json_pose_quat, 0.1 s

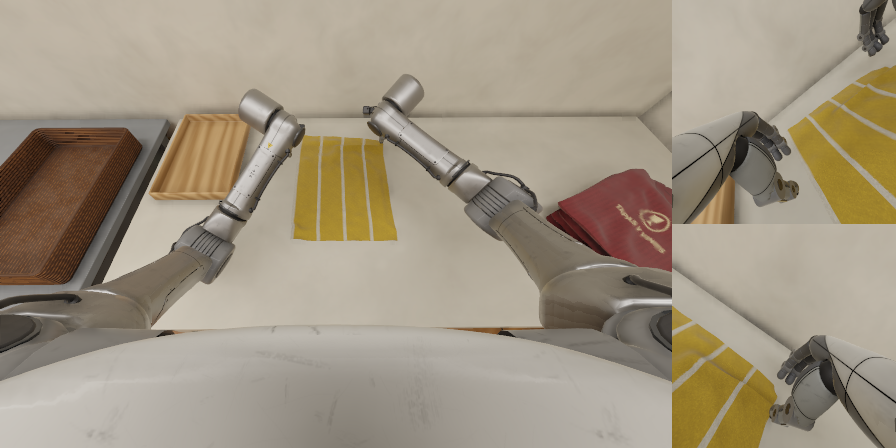R 792 -151 71, 2 0 -100, 100 -3 2, 38, tips 14 23 134, 25 78 136, 7 79 136, -11 79 132. L 716 144 83, 2 -1 -100, -100 8 -2, 39, tips 14 -23 135, 25 -78 136, 6 -78 135, -11 -79 132. Base. Head 0 60. Camera 123 0 630, 49 0 -87, 0 -100 0
{"right": {"position": [0.792, -0.151, 0.071], "rotation": [0.006, 0.716, 0.698, 0.006], "gripper": 0.038, "thumb": [0.014, 0.023, 0.134], "index": [0.025, 0.078, 0.136], "middle": [0.007, 0.079, 0.136], "ring": [-0.011, 0.079, 0.132]}, "left": {"position": [0.716, 0.144, 0.083], "rotation": [0.007, -0.679, 0.734, -0.010], "gripper": 0.039, "thumb": [0.014, -0.023, 0.135], "index": [0.025, -0.078, 0.136], "middle": [0.006, -0.078, 0.135], "ring": [-0.011, -0.079, 0.132]}, "base": [0.000, 0.000, 0.000], "head": [0.001, 1.052]}

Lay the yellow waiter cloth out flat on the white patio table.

{"right": {"position": [0.795, -0.146, 0.067], "rotation": [0.003, 0.719, 0.695, 0.003], "gripper": 0.039, "middle": [0.007, 0.078, 0.136], "ring": [-0.011, 0.078, 0.132]}, "left": {"position": [0.752, 0.136, 0.076], "rotation": [0.009, -0.685, 0.728, -0.012], "index": [0.025, -0.077, 0.136]}, "head": [0.000, 1.052]}
